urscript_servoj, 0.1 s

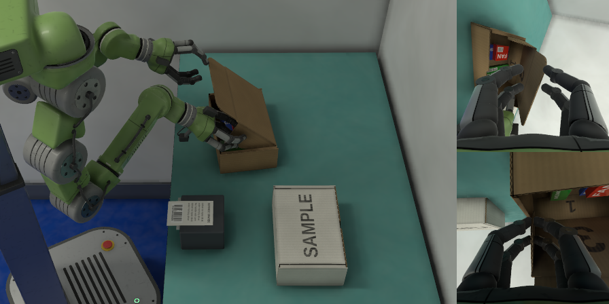R joints -23 -27 22 118 113 90 111, 486 -193 120, 73 -36 -58, 46 89 3, 0, tips 18 -6 146, 18 7 146, -18 7 146, -18 -7 146. L joints -34 -36 43 120 142 80 4, 475 1 232, 83 -28 -48, 52 7 85, 32, tips 18 24 147, 18 -24 147, -18 -24 147, -18 24 147. Torso joints 710. Base. Camera -121 -1212 1355, 33 59 -74, 87 -49 0
servoj([-0.4064, -0.4650, 0.3847, 2.0670, 1.9808, 1.5674, 1.9440]) # right
rq_move(255) # right
set_thumb([0.018, -0.006, 0.146]) # right
set_index([0.018, 0.007, 0.146]) # right
set_middle([-0.018, 0.007, 0.146]) # right
set_ring([-0.018, -0.007, 0.146]) # right
servoj([-0.5990, -0.6257, 0.7572, 2.0887, 2.4840, 1.3932, 0.0745]) # left
rq_move(190) # left
set_thumb([0.018, 0.024, 0.147]) # left
set_index([0.018, -0.024, 0.147]) # left
set_middle([-0.018, -0.024, 0.147]) # left
set_ring([-0.018, 0.024, 0.147]) # left
set_torso([0.710])
set_base([0.000, 0.000, 0.0000])

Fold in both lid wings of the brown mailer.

servoj([-0.4093, -0.4653, 0.3828, 2.0666, 1.9769, 1.5637, 1.9506]) # right
set_thumb([0.018, 0.006, 0.139]) # right
set_index([0.018, -0.010, 0.137]) # right
set_middle([-0.018, -0.011, 0.138]) # right
set_ring([-0.018, 0.011, 0.136]) # right
servoj([-0.6714, -0.6059, 0.7964, 2.0491, 2.4519, 1.4131, -0.0947]) # left
